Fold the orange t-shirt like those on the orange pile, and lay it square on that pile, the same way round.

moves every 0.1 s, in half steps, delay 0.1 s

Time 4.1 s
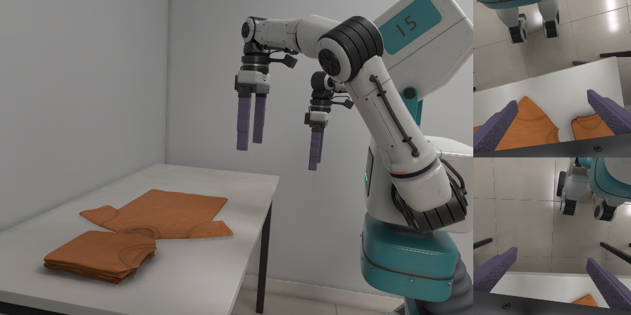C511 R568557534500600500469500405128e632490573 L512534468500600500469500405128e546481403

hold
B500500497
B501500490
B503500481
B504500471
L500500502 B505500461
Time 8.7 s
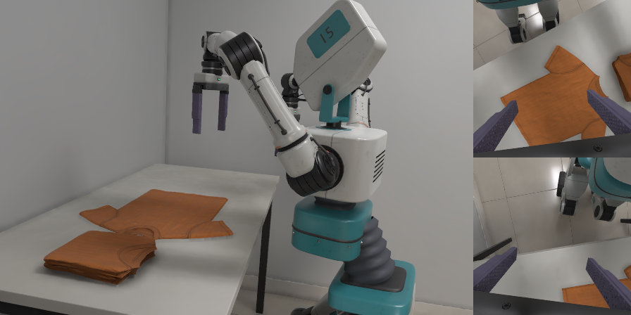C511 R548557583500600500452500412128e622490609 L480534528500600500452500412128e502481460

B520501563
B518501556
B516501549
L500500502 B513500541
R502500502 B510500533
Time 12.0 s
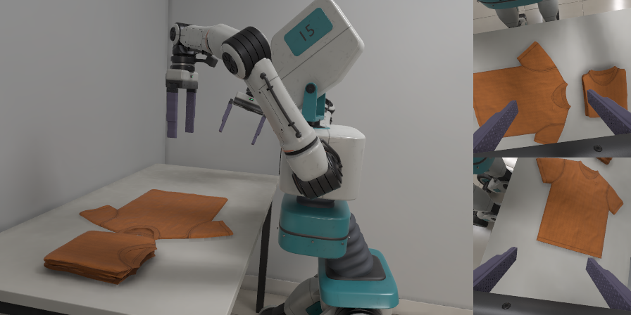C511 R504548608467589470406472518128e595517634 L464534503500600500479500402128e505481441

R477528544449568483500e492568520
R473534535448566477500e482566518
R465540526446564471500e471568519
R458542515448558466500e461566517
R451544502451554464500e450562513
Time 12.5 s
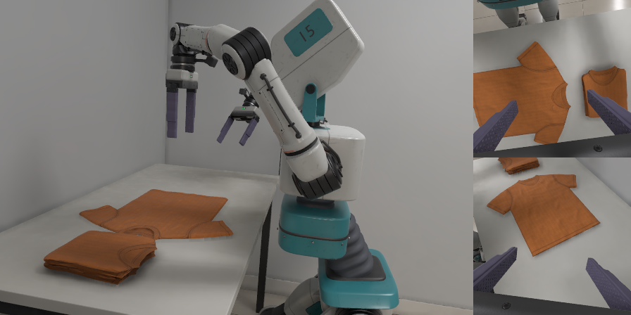C511 R497556619458578452437513577128e592537640 L464534503500600500479500402128e505481441

R447546491454552459500e442552509 Le500500500
R441544482455548455500e436538508
R437538473461544451500e423532503
R437538465466542450500e420524499
R438532458472540449500e421510495
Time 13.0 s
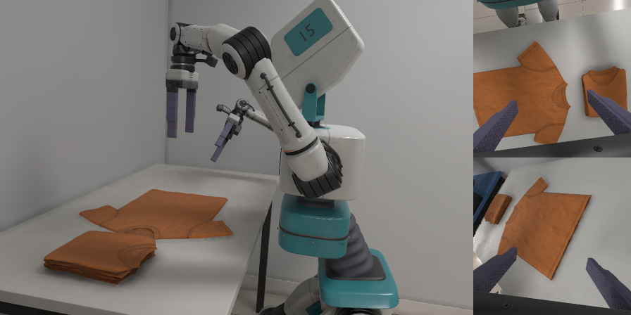C511 R482567616463570439491563577128e574550642 L464534503500600500479500402128e505481441

R437526455481538449500e420496491
R439522454487538450500e419488487
R443518457493540450500e425482484
R448512460499540451500e428468481
R451506464504540454500e432464478
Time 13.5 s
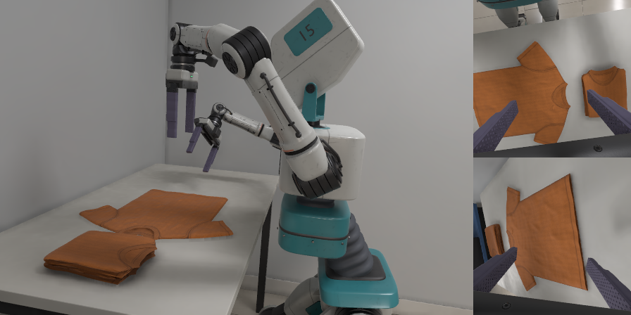C511 R465575603476575438549564558128e552549639 L464534503500600500479500402128e505481441

R458504466509540457500e436460471
R467506470514538460500e440456470
R472502477518536461500e445450465
R478498484523538464500e449444462
R482494492526538470500e455446461
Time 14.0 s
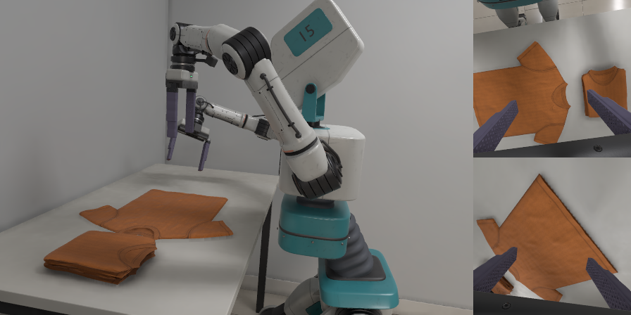C511 R455576595489588453587531538128e534537630 L464534503500600500479500402128e505481441

R485488499527536476500e463448461
R487484507526536480500e469450462
R488480511527536484500e475454462
R490476512526534488500e482456465
R493474514523530493500e487460470
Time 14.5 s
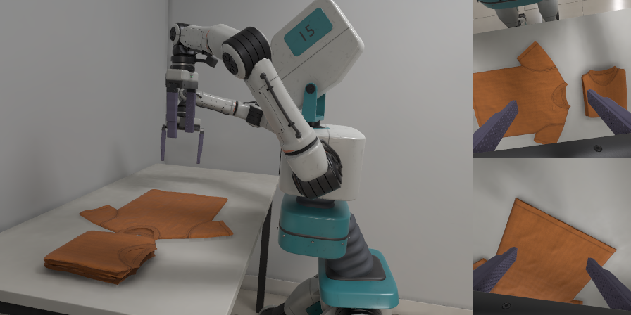C511 R451572595499598479600503508128e524523619 L464534503500600500479500402128e505481441

R493474514520526496500e490466474
R495478513518522498500e491472477
R496482511514518499500e496478482
R498486509510514500500e495484487
R499488506506510499500e498488490
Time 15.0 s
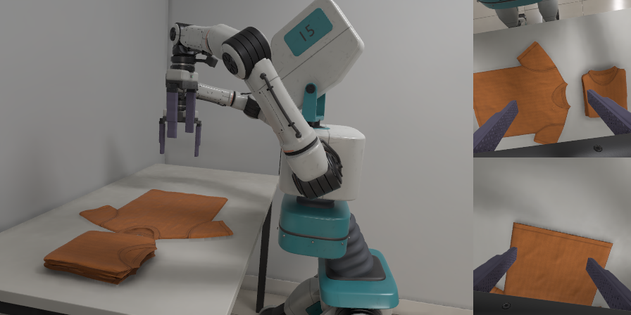C511 R449566598500600497599500484128e522515613 L464534503500600500479500402128e505481441

R500494502504504499500
R500498500
hold
hold
R496502501 L492504502500496500500
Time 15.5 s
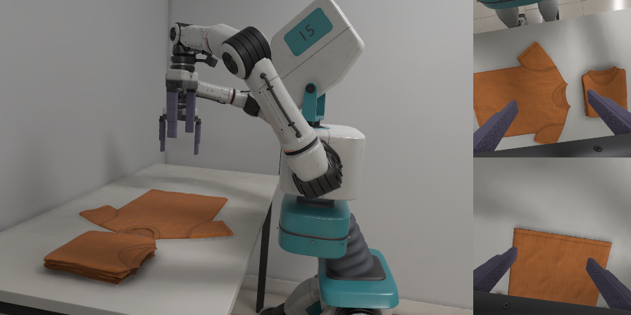C511 R449565599500600500598500480128e522513611 L464534503500600500479500402128e505481441

R494504501500500500495 L484508501500490500495
R492508502 L476512503500486500500
R490510500500500500489 L472516504500482500490
R486514501 L464520504500476500500
R484516503500500500493 L456526506500470500493
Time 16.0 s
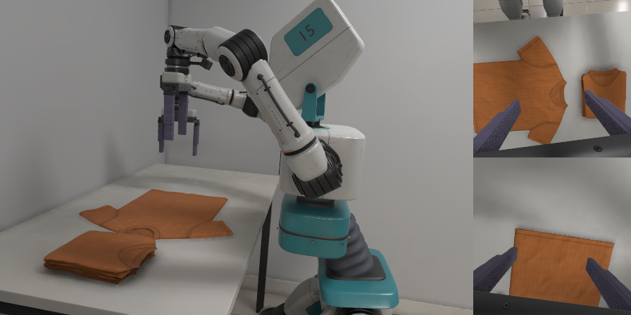C511 R447566600500600500598500480118e520514610 L460536503500600500489500401118e503483443

R484518503 L452530506500466500500
R482518504500500500493 L450532507500464500494
R482520502 L450534507500464502500
R484520501500500500494 L452538506500464502494e469532515
R486518503 L454540506500464500500e469534515
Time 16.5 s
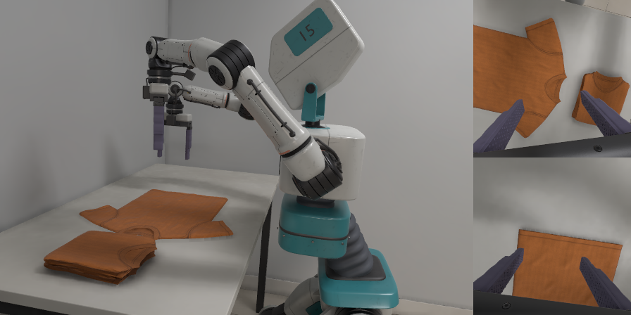C511 R443571600500600500598500480104e516517607 L447544505500600500520500402105e496488450

R486520503500500500493 L456540506500462500494e473530518
R488522503 L459540507500462502500e475530516
R488522503500500502495 L461540507500464502493e474534514
R490522502 L462542506500464502500e474534514
R492522502500500500494 L466544505500464500495e476536513
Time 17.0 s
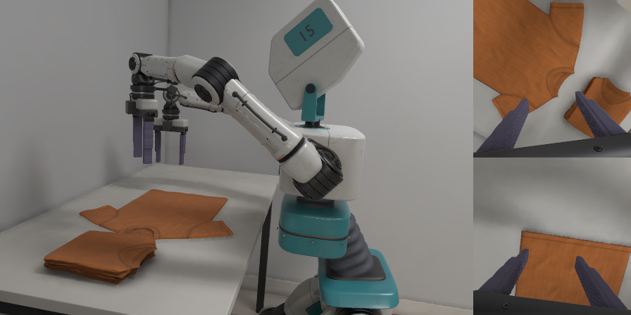C511 R439576601500600500598500480086e514520605 L435555506500600500553500415086e488497454

R492522502 L468544505500466500500e479534515
R492522500500500500495 L471546506500468500495
R492522502 L473546508500470502500
R494524501500500500495 L473548506500472502494e482534510
R494524501 L472552504500472500500e482540512
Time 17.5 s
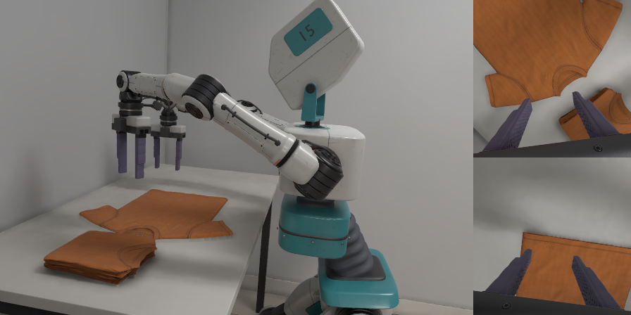C511 R437582601500600500598500480075e512523604 L427568508500600500577500436076e483506459

R494524501500500500495 L475554506500470500495
R494524501 L477554505500470502500
R496524501500500500496 L479554507500472502496
R496524501 L480554504500474500500
R496522501500500500497 L484550503500476500496
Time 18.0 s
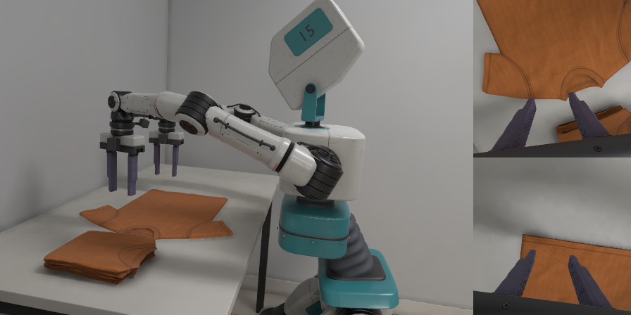C511 R436589602500600500598500480061e511526604 L420582509500600500592500460061e479516463

R498518500 L488542503500478500500
R500516500 L490534502500482502500e490524502
R500512500 L492526502500488502500e492520500
R500508500 L494518501500492500500
R500504500 L498510500
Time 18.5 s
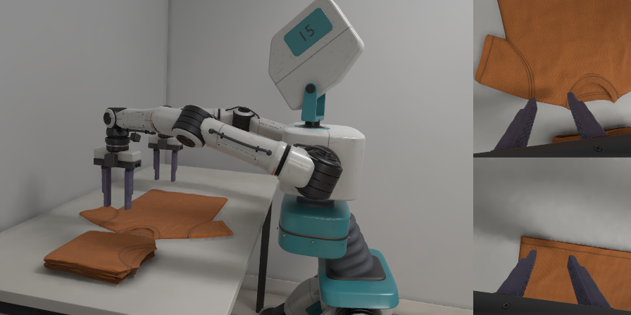C511 R435594602500600500598500480058e510529604 L417593510500600500597500478057e477524465

R500502500500500500497
R500500500500500500497
R500498500500500500497
hold
hold
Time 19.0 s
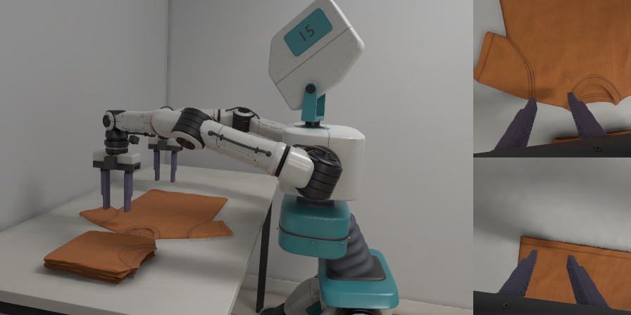C511 R435595602500600500598500480055e510529604 L416595510500600500598500479057e477525465

R500500500
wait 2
R500516502 L500516500
R500534502 L500534500
R500542502 L500542498
R502540502 L500538498
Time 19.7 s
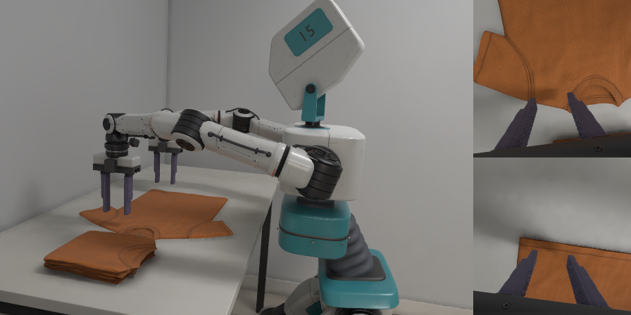C511 R435598602500600500598500480055e510530605 L416598510500600500598500479057e476526465

R502532502 L500532498
R500528502 L500528500
R500522502 L500522500
R500516502 L500516500
R500512500 L500512500
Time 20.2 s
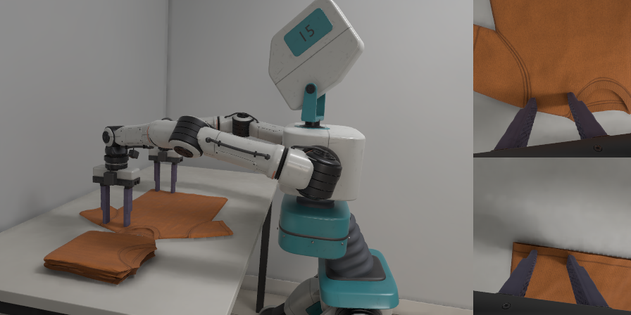C511 R436607602500600500598500480055e510534606 L416607510500600500598500479057e475530464

R500510500 L500510500
L500506500500500500497
R500508500 L500506500500500500509
hold
hold
